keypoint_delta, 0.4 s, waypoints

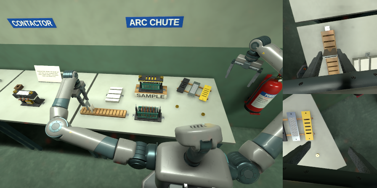R 611 646 696, 0 100 0, 73 0 -68, 128. L -478 791 677, 0 100 0, 13 0 99, 50. Base. Camera 923, -4 73 68, 100 6 0

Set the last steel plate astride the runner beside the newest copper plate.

R500500500 L569427490498500491500500510 B500500500
